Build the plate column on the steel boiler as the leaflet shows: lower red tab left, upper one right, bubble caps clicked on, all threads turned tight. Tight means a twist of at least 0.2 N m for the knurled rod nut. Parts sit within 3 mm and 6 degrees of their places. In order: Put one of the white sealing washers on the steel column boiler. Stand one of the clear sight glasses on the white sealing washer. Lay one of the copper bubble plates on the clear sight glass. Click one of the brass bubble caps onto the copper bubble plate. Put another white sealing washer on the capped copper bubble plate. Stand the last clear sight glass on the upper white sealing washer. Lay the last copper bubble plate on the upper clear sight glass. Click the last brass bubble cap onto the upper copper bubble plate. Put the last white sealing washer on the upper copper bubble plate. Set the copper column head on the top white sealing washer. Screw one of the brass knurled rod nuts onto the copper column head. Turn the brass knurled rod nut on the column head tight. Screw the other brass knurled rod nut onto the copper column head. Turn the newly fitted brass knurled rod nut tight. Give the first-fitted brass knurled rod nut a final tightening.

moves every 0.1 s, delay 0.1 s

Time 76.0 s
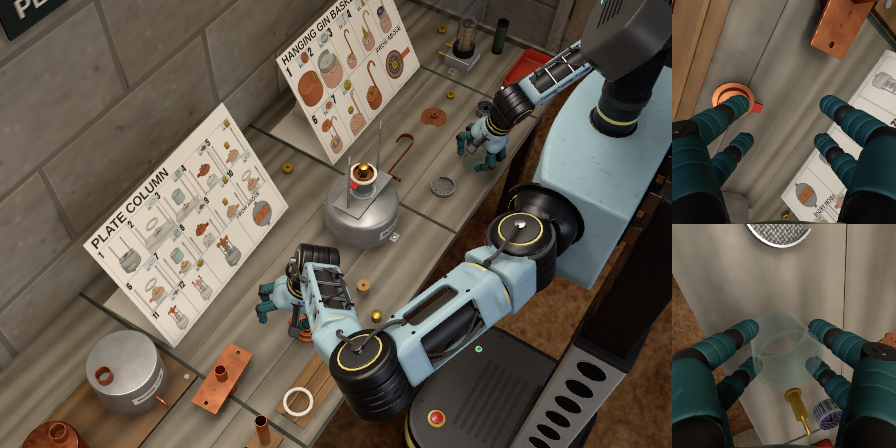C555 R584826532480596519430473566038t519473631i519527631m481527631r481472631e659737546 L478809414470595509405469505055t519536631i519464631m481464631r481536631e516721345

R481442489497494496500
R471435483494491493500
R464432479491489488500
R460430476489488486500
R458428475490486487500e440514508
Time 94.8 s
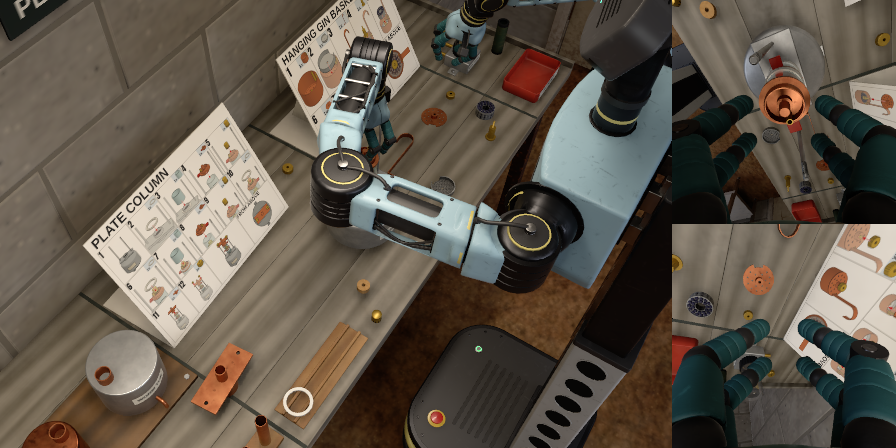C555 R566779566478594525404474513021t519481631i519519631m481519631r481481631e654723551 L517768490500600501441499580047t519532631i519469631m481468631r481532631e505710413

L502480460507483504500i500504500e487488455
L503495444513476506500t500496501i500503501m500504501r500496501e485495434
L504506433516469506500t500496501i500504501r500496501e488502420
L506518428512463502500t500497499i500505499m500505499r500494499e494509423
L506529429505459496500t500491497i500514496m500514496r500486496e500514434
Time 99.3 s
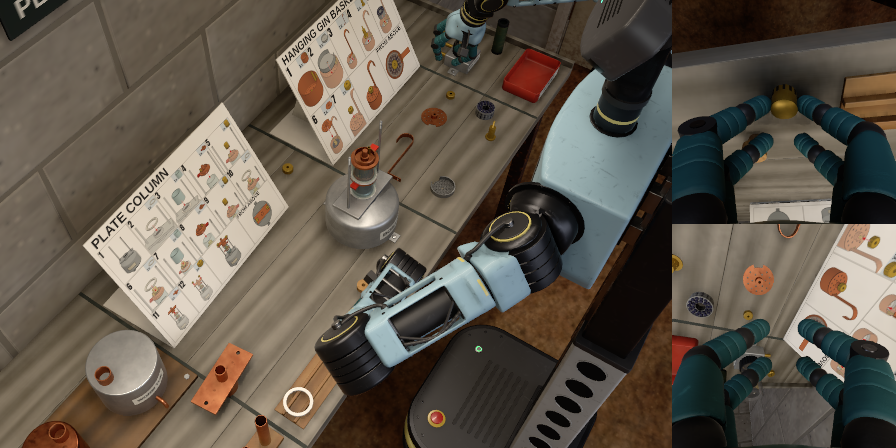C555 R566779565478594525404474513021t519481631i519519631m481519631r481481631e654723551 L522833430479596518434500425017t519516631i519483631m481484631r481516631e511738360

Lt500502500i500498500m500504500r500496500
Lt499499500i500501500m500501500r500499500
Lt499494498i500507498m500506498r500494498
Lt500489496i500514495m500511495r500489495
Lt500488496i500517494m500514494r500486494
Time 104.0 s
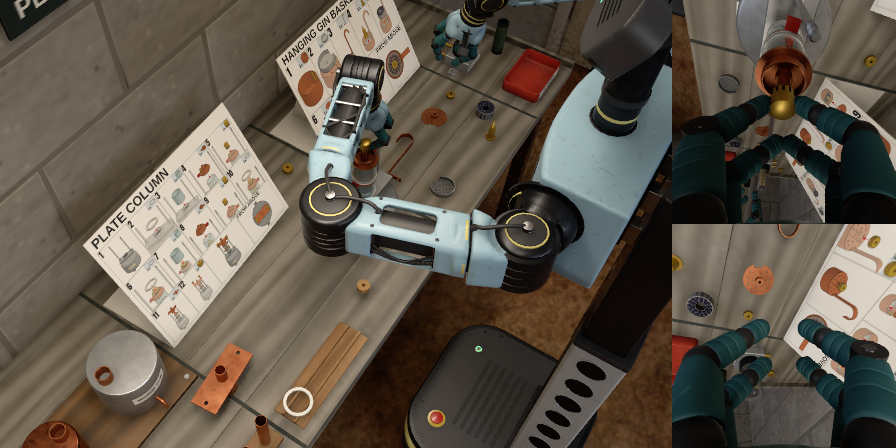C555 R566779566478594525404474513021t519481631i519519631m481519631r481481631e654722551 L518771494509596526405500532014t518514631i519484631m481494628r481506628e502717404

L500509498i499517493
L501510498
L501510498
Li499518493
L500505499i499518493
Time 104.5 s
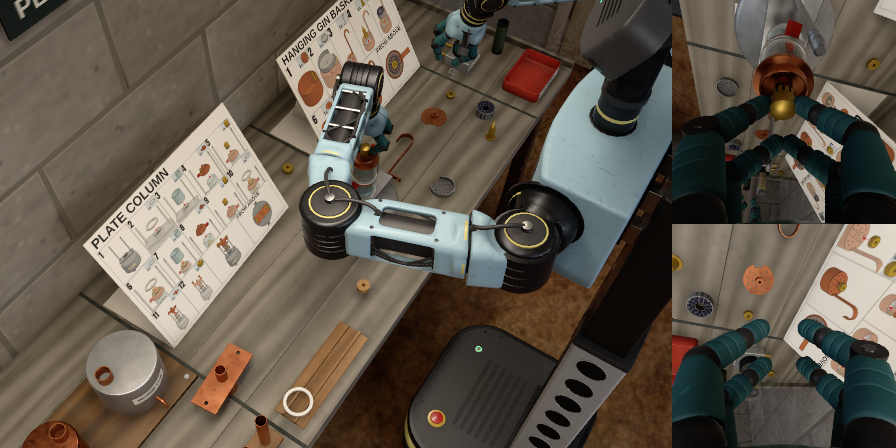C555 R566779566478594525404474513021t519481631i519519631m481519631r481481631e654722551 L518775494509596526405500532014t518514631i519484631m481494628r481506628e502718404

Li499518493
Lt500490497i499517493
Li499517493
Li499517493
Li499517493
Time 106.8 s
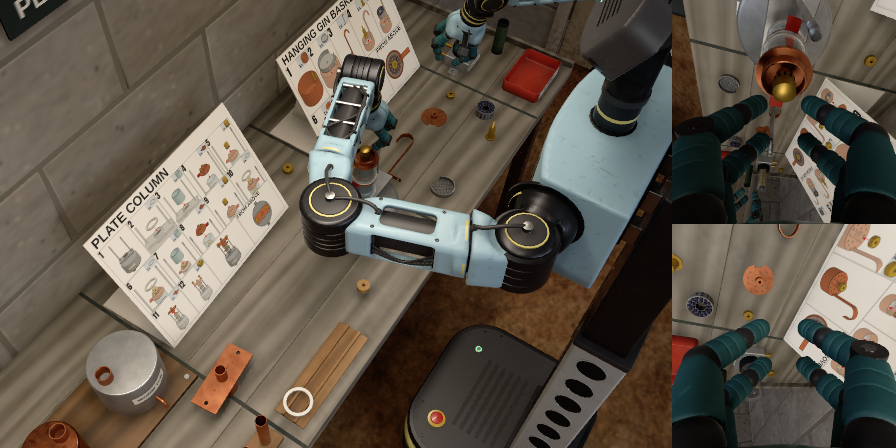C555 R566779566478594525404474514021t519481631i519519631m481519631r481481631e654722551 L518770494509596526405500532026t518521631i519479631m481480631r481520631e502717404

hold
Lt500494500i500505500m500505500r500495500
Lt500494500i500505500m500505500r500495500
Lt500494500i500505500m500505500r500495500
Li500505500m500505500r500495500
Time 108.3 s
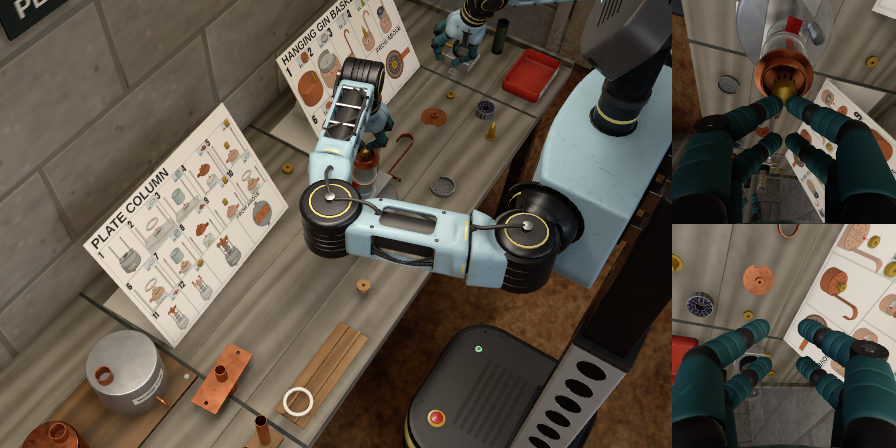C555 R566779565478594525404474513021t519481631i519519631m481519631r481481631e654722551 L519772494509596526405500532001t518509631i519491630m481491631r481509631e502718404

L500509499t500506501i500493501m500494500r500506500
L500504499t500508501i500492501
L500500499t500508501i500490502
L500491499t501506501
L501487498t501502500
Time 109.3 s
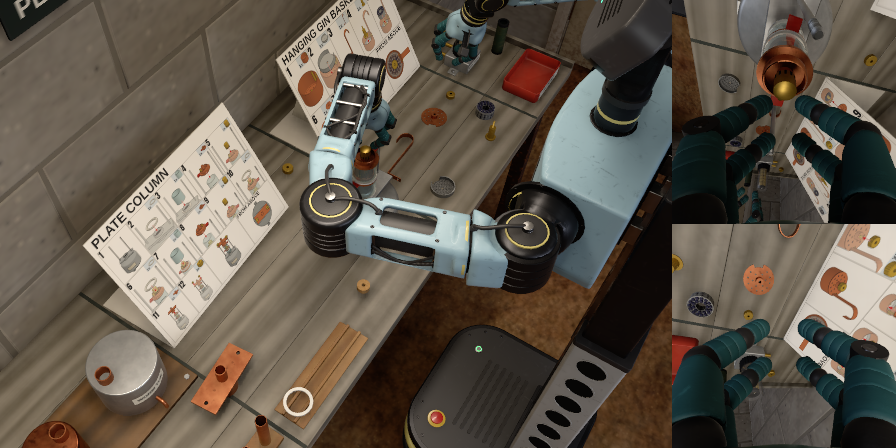C555 R566779566478594525404474513021t519481631i519519631m481519631r481481631e654722551 L519770494509596526405500532016t519516631i519484631m481485631r481515631e502717404

Li500501500
L501498498
L500490498e500494501
L500480497500499500500t500506500i500494500m500494500r500506500e499488499
L498472493500496499500t500518500i500482500m500482500r500518500
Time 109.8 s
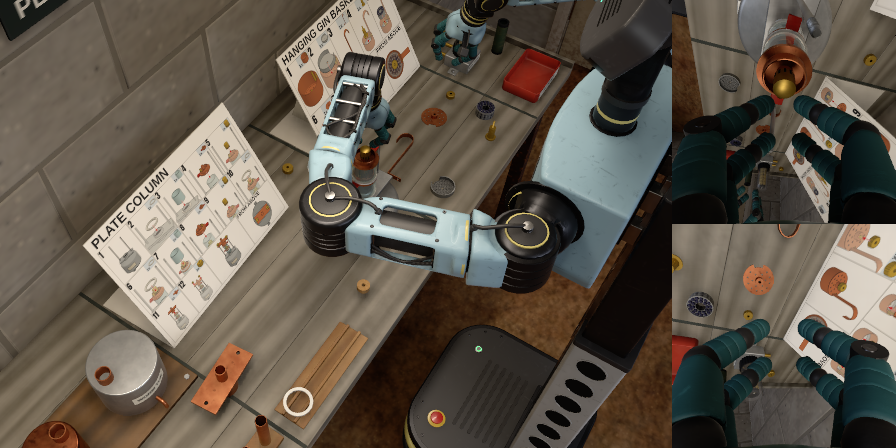C555 R566779566478594525404474513021t519481631i519519631m481519631r481481631e654722551 L519768494509596526405500532016t519516631i519484631m481484631r481516631e502715404

L496469486499492499500t500520500i500480500m500480500r500520500
L493475473498487498500
L489485460497481498500
L485496445497473500500
L482504434497466502500
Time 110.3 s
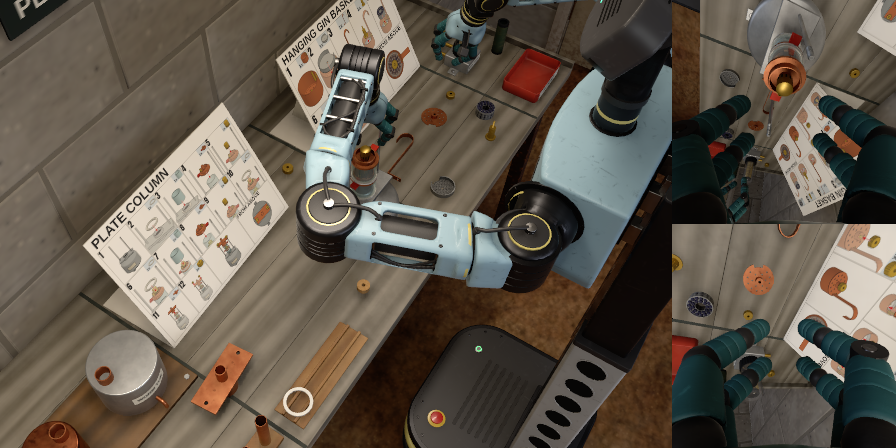C555 R566779566478594525404474513021t519481631i519519631m481519631r481481631e654722551 L515759484505597526401502513055t519536631i519465631m481465631r481535631e500711394

L481511429499460504500e502497436
L482517428499456505500
L483522431498454503500
L483525435495454500500
L483529439494454495500
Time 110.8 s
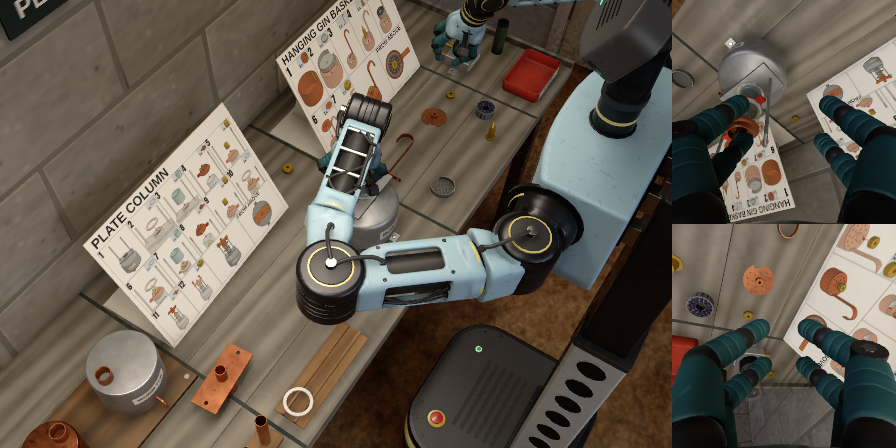C555 R566779565478594525404474513021t519481631i519519631m481519631r481481631e654723551 L508766457487597521410497456055t519536631i519464631m481464631r481536631e503712369

L483532442494454492500
L484536444495453490500
L485538446497453491500
L486540447498453492500
L486540448500454494500e521506465
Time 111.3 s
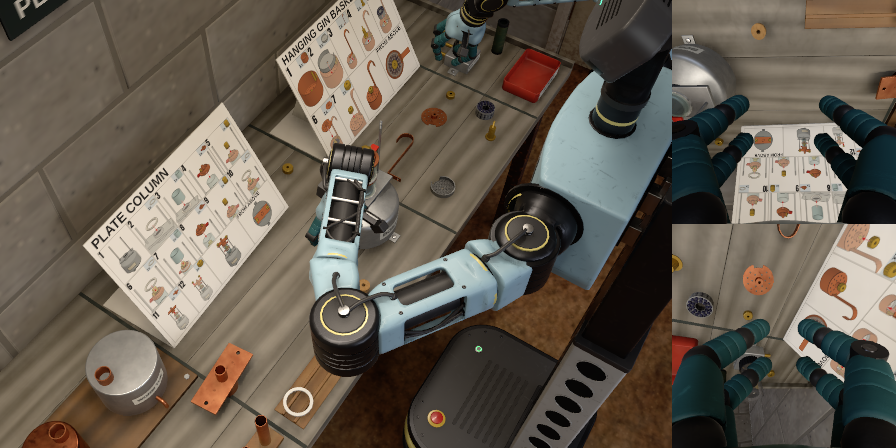C555 R566779565478594525404474513021t519481631i519519631m481519631r481481631e654723551 L501780435490599508454502411055t519536631i519464631m481464631r481536631e509717354

L486540447501454496500
L486541447503453498500
L486542446503453499500
L485542445504453499500
L484543443503454497500
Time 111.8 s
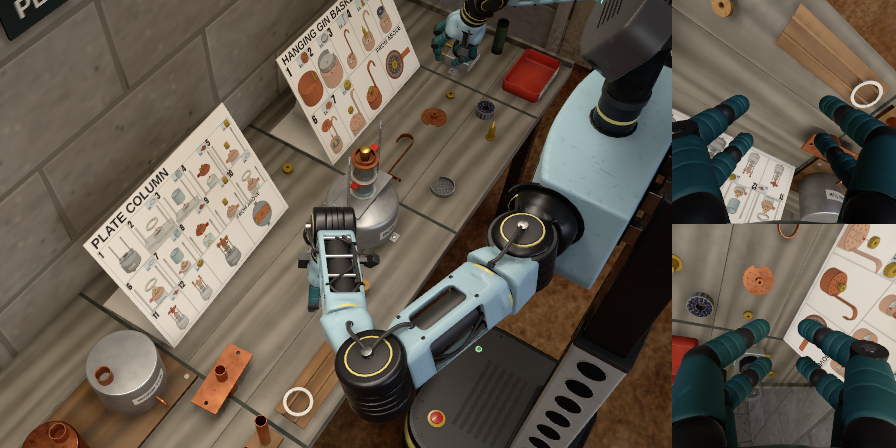C555 R566779565478594525404474513021t519481631i519519631m481519631r481481631e654722551 L495797414490599505517507402055t519536631i519464631m481464631r481536631e519718341

L483545441502454495500
L483547439501455493500
L483547439499458491500
L484543444498463492500
L486536451498470495500
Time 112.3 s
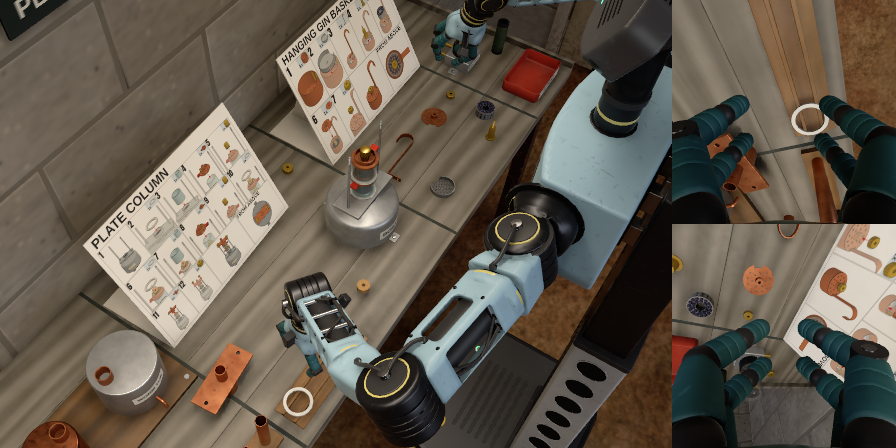C555 R566779565478594525404474513021t519481631i519519631m481519631r481481631e654722551 L489815391498600502570503428055t519536631i519464631m481464631r481536631e525719335

L489528462498478498500
L493520473499486499500
L497511484499492500500
L499505492
hold
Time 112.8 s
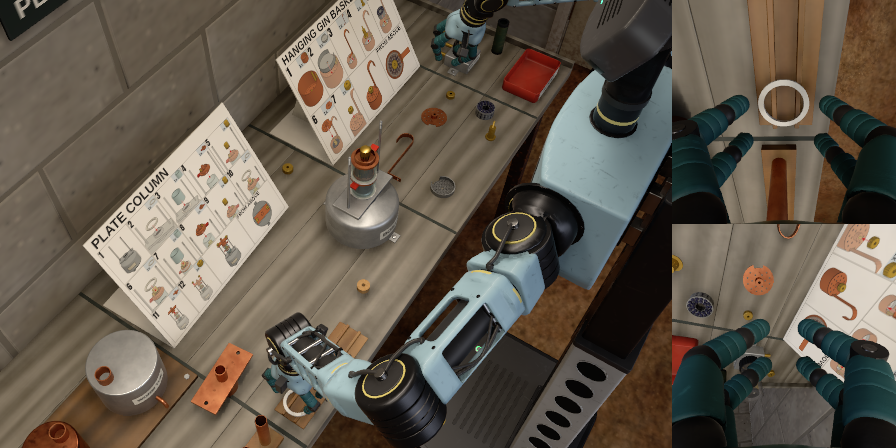C555 R566779565478594525404474513021t519481631i519519631m481519631r481481631e654722551 L486823380500600500583500445055t519536631i519464631m481464631r481536631e525720335

hold
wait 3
L501499501
hold
hold
hold
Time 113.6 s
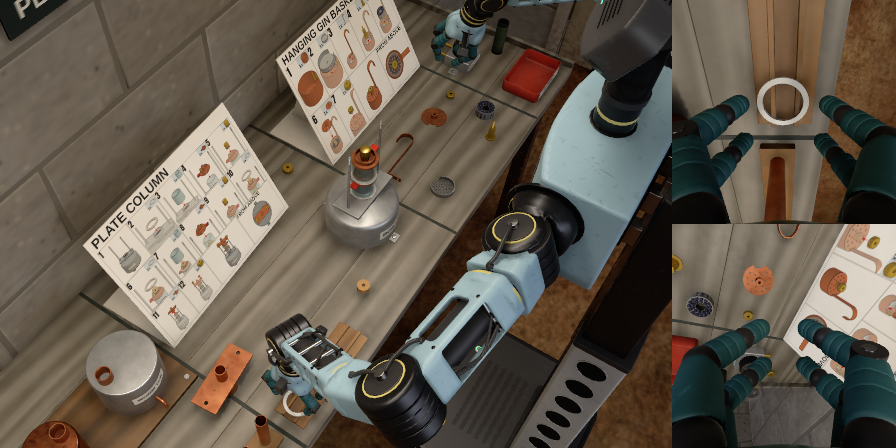C555 R566779565478594525404474513021t519481631i519519631m481519631r481481631e654722552 L486823380500600500583500445055t519536631i519464631m481464631r481536631e525720335

L501507501
L500514501
L500522501
L500525500
L501524500
L501520500
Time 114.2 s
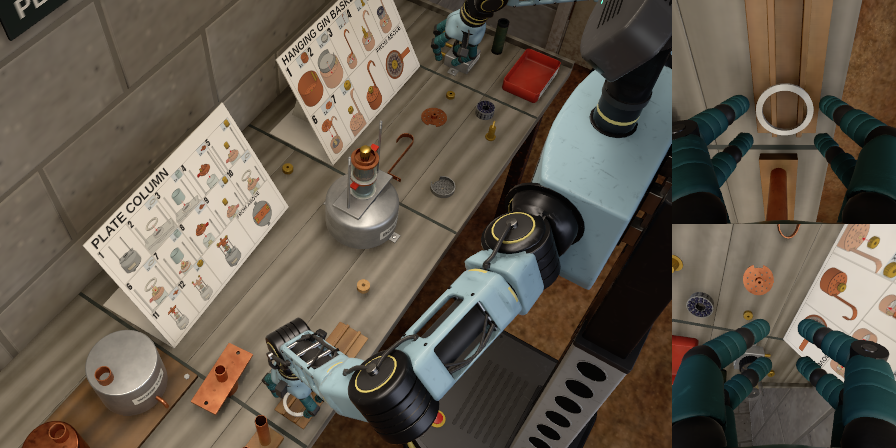C555 R566779565478594525404474513021t519481631i519519631m481519631r481481631e654722552 L485830380501600500583500445055t519536631i519464631m481464631r481536631e521723339

L501513500
hold
hold
hold
hold
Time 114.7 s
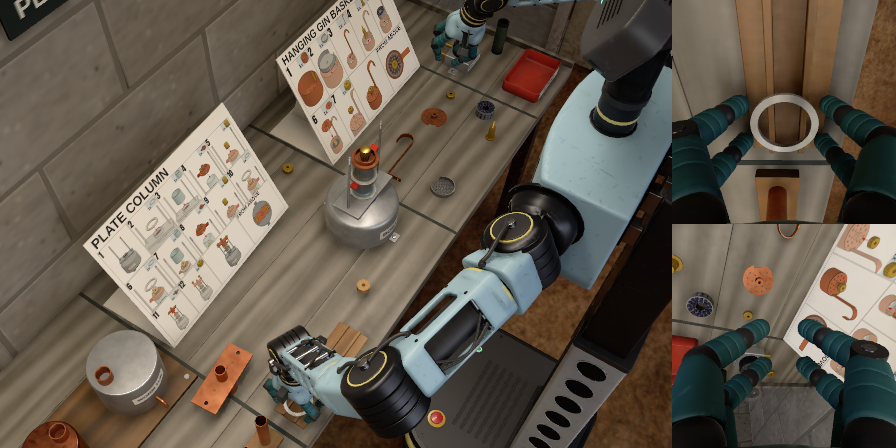C555 R566779565478594525404474513021t519481631i519519631m481519631r481481631e654722551 L485834380500600500583500445055t519536631i519464631m481464631r481536631e520724340

Lt500488500i500512500m500512500r500488500
hold
Lt500492500i500508500m500508500r500492500
Lt500498499i500505499m500505499r500495499
Lt500495498i500510498m500511498r500490498
Lt500492498i500514497m500514497r500487497
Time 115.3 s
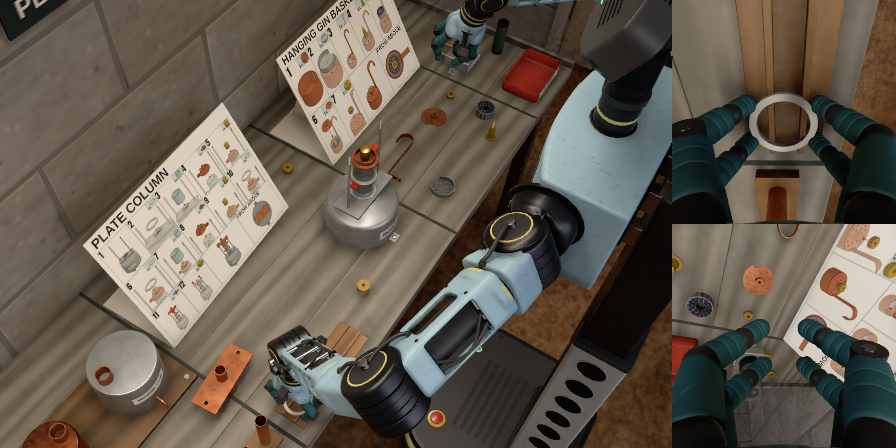C555 R566779565478594525404474513021t519481631i519519631m481519631r481481631e654722551 L485834380500600500583500445042t519529631i519471631m481470631r481529631e520724340

Li500513497
Lr500487497
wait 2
L501489500
L501477502
L503462509500499501500
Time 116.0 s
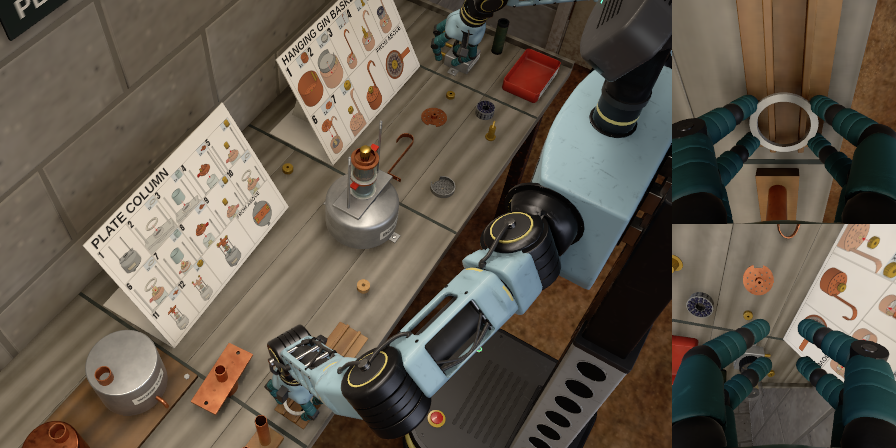C555 R566779565478594525404474513021t519481631i519519631m481519631r481481631e654722551 L485832381500600500583500445040t519528631i519472631m481471631r481529631e521723339

L507452518500498502500
L512446534501496506500
L517444549501495509500
L520443560503494510500
L521444566504493508500
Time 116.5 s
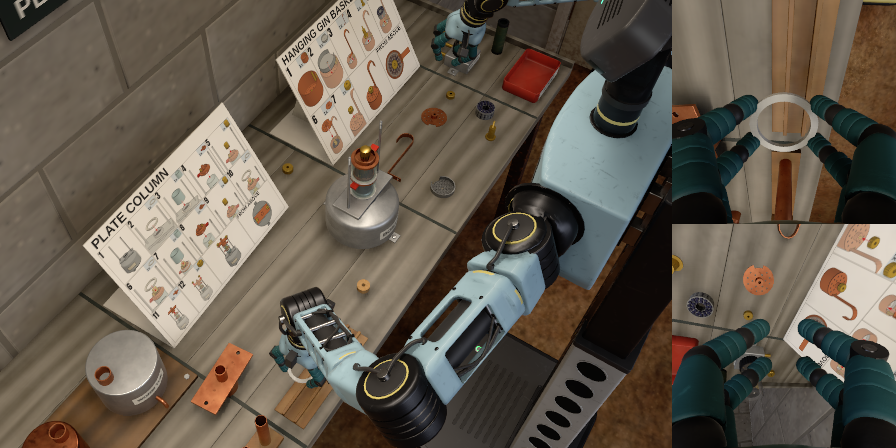C555 R566779565478594525404474513021t519481631i519519631m481519631r481481631e654723551 L490812394492600501586507449040t519528631i519472631m481471631r481529631e525719335

L521444567504492504500e480500518
L521444568504491500500e473500527
L521443568503491498500e467496535
L521443568503492497500e465495543
L522443567504492499500
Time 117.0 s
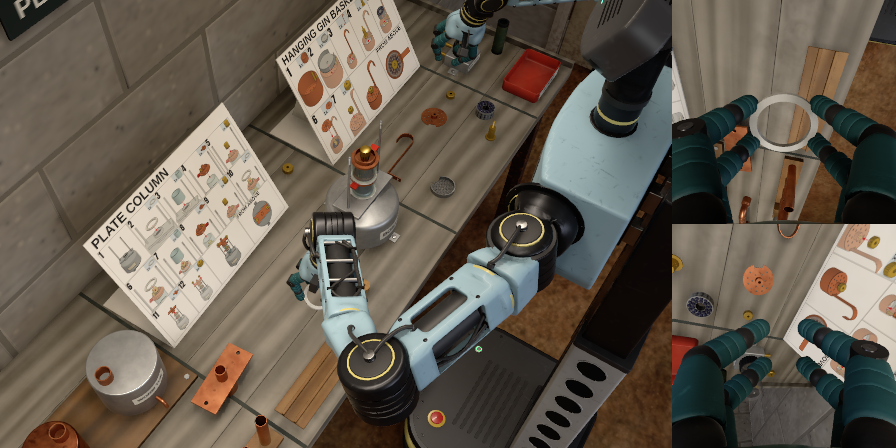C555 R566779565478594525404474513021t519481631i519519631m481519631r481481631e654722552 L497790422490599505591511460040t519528631i519472631m481471631r481529631e515718345

L522444567506492500500
L523447569508491502500
L524450571509491503500
Re499502500 L524456575507492500500e476488570
L525462578503492496500e481486582
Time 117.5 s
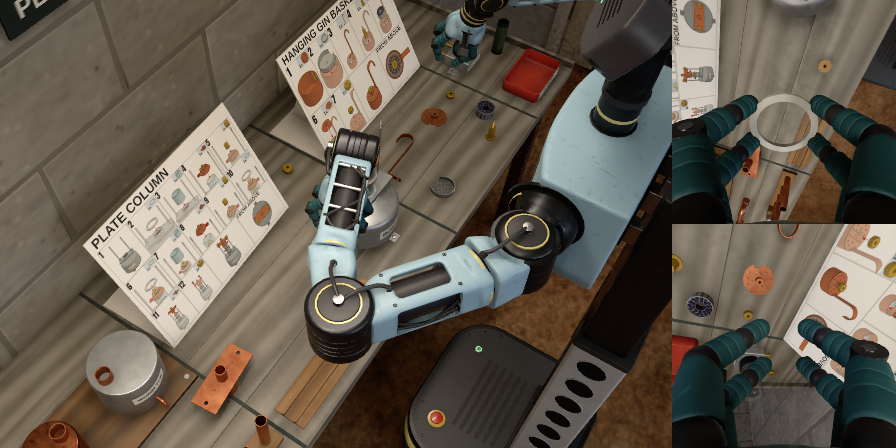C555 R566779565478594525404474514021t519481631i519519631m481519631r481481631e654722551 L505769449487598512595516472040t519528631i519472631m481471631r481529631e503715367

L525470581497492492500
L526477582492493489500
L525485578491494490500
L523492570492495492500
L519506555495496496500
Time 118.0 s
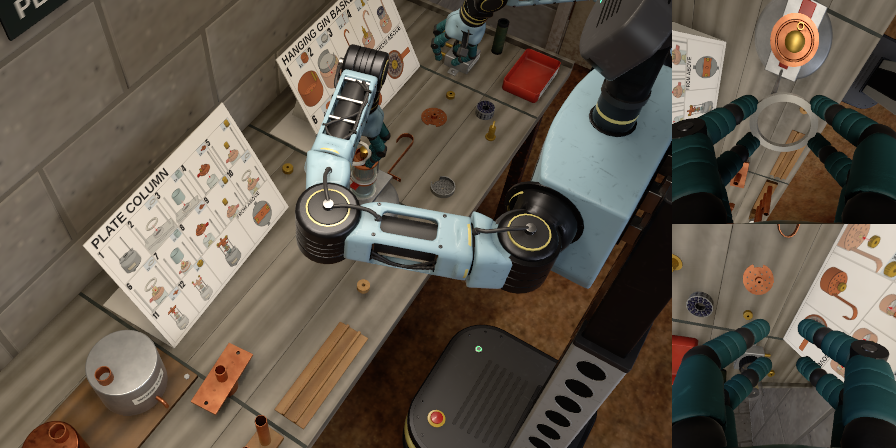C555 R566779566478594525404474514021t519481631i519519631m481519631r481481631e654723551 L514761481498600502598502481040t519528631i519472631m481471631r481529631e502711404

L514519538498497498500
L508534522e509512525
L503543510
L500543502
L500535499
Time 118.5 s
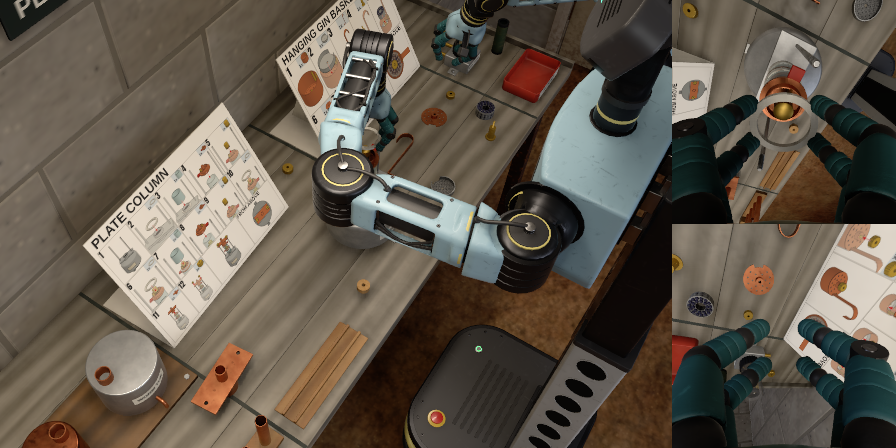C555 R566779566478594525404474513021t519481631i519519631m481519631r481481631e654723551 L518772492500600500599500483040t519528631i519472631m481471631r481529631e506716416

L500522498
L500511498
hold
hold
hold
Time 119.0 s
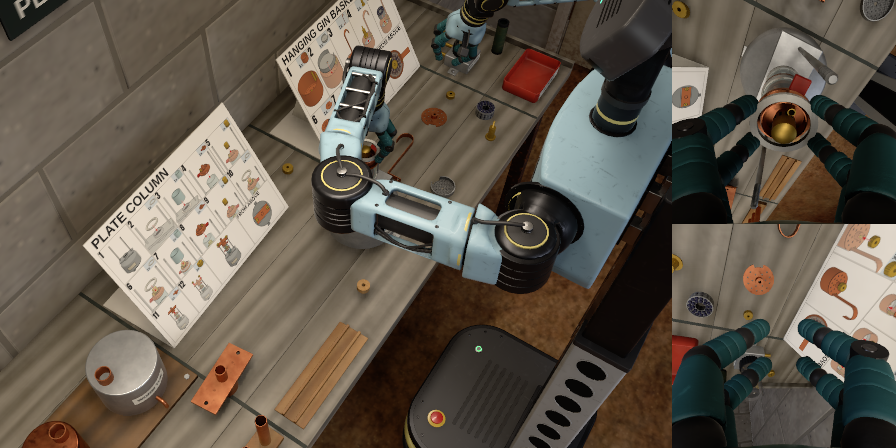C555 R566779566478594525404474513021t519481631i519519631m481519631r481481631e655723551 L517778492500600500599500483040t519528631i519472631m481471631r481529631e506718415

hold
hold
hold
L500499498
L500499497
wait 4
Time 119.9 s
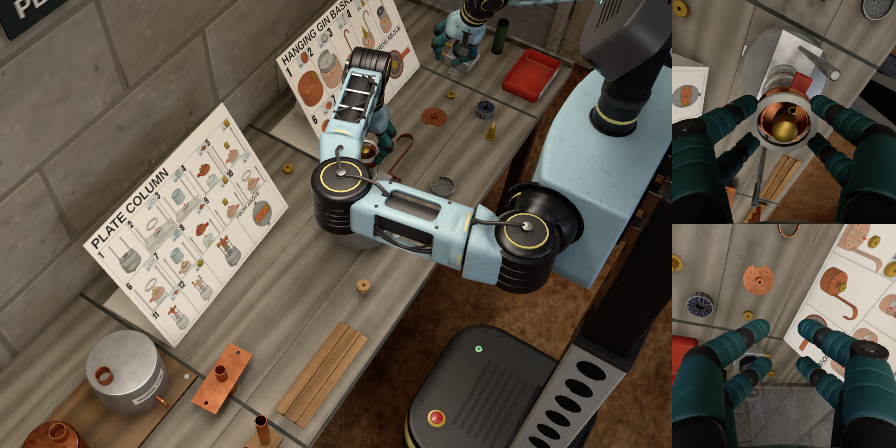C555 R566779566478594525404474513021t519481631i519519631m481519631r481481631e654723551 L517778491500600500599500483040t519528631i519472631m481471631r481529631e506718415

L500500498
L500501497499500500500
L500503497
L501504498
L501505498
L501506499t499494499i501512497m501513497r501487497
L500507499
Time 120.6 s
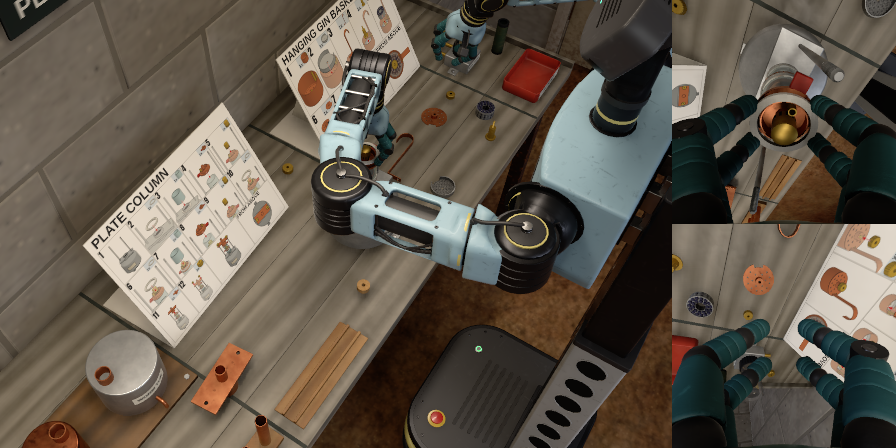C555 R566779566478594525404474513021t519481631i519519631m481519631r481481631e654723551 L517780491500600499599500483040t519528631i519472631m481471631r481529631e506719415

L500507499
L500505498
L500504498
hold
hold
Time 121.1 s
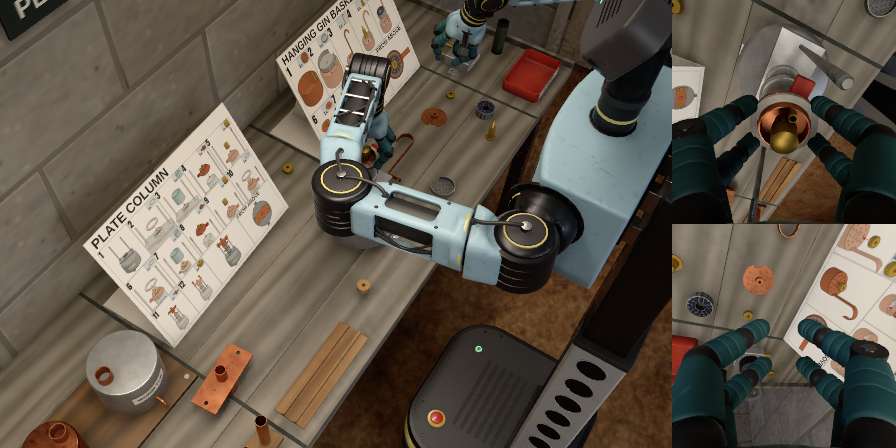C555 R566779566478594525404474513021t519481631i519519631m481519631r481481631e654723551 L517782491500600499599500483040t518528631i519472631m481471631r481529631e506720415

hold
Lt500497500i501506499m501506499r501494499
Lt500499500i500500501m500499500r500501500
Lt500502500i500498500m500498500r500502500
Lt500504500i500496500m500496500r500504500
Lt500506500i500494499m500495500r500505500
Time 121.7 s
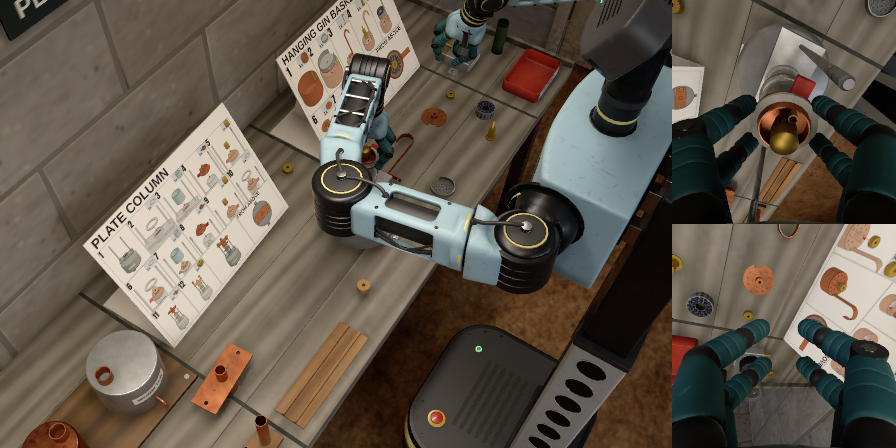C555 R566779566478594525404474513021t519481631i519519631m481519631r481481631e654723551 L517782491500600499599500483045t519531631i519469631m481469631r481531631e506720415

Lt500506500m500495500r500505500
Lt500503500i500497500m500497500r500503500
Lr500501500
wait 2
L500489499
L500477499
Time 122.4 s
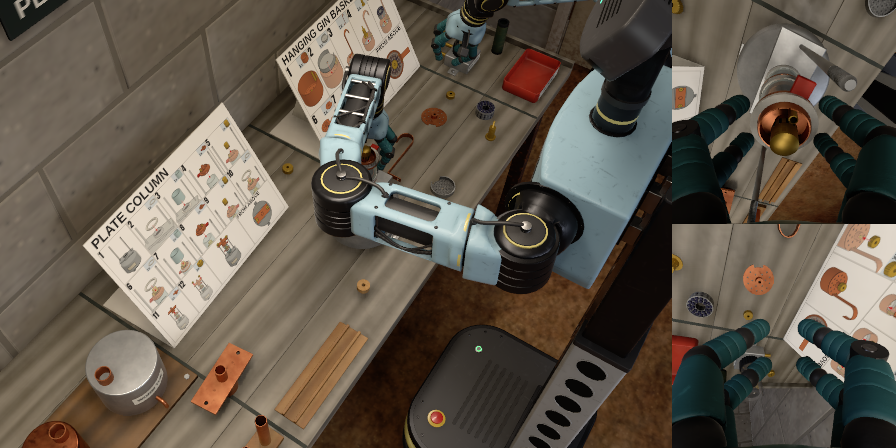C555 R566779566478594525404474513021t519481631i519519631m481519631r481481631e654723551 L517782491500600499599500483054t519536631i519465631m481465631r481535631e506720415

L501462499
L500452498t500505500i500494500m500494500r500506500
L498450493e498476496
L493455487501501500500t500505500
L485468476502501501500
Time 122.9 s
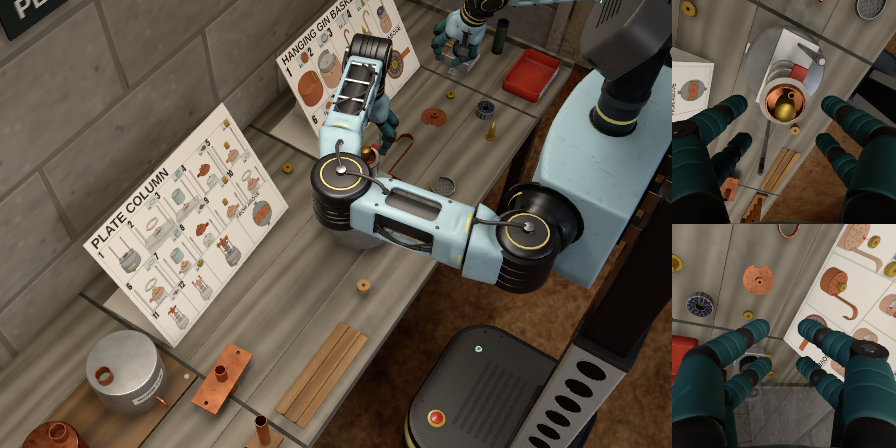C555 R566779566478594525404474513021t519481631i519519631m481519631r481481631e654722551 L517767490500600500599500483063t519540631i519461631m481461631r481539631e505712414

L477482464503502502500
L467494450507503506500
L460503439510504509500
L456512431512504513500e493507410
L455518428512504516500e503508406
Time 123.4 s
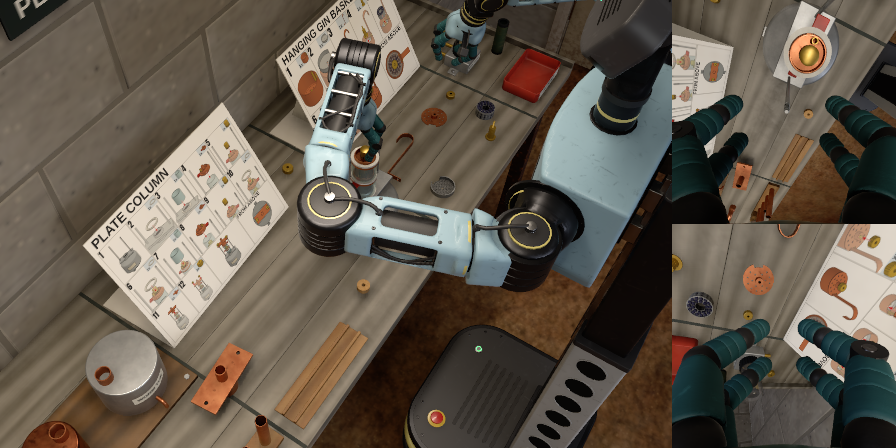C555 R566779566478594525404474513021t519481631i519519631m481519631r481481631e654722551 L505762474493599509598509480066t519541631i519459631m481459631r481541631e500712389

L455525428509505517500e512508411
L456531430504505515500
L457537432499505512500
L458542434495504508500
L458545436493504506500
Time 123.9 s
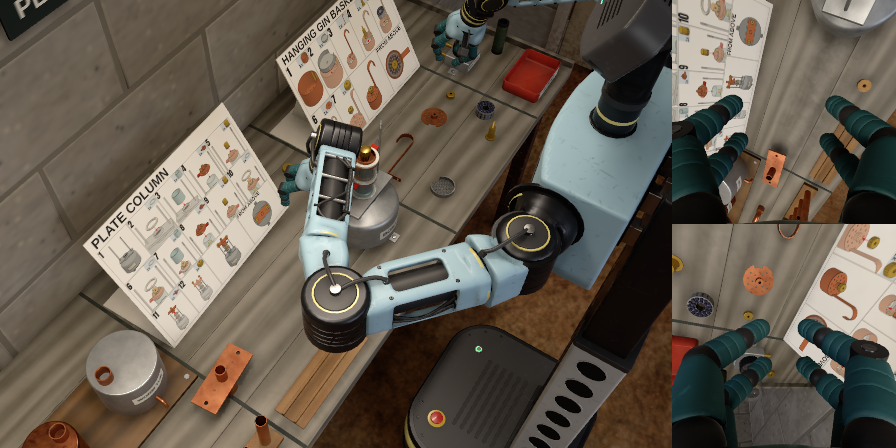C555 R566779565478594525404474513021t519481631i519519631m481519631r481481631e654723551 L487773447474595519592530475066t519541631i519459631m481459631r481541631e507716358

L458546437492504505500
L458547437491505502500
L458547437490505497500e512504482
L457548437489505490500e503503496
L457548437489505485500
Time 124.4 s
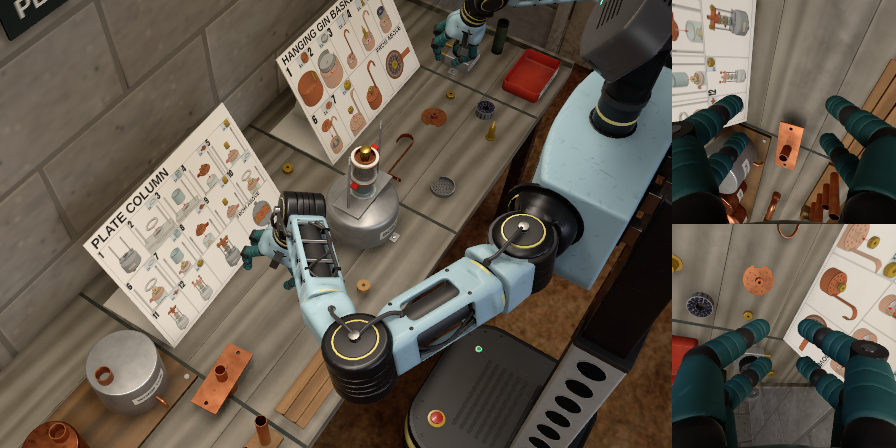C555 R566779565478594525404474513021t519481631i519519631m481519631r481481631e654723551 L470792422474596510590528466066t519541631i519459631m481459631r481541631e513719348

L456547438491504482500
L458545441493504482500
L462540446496503486500
L468534453498503490500
L476526464
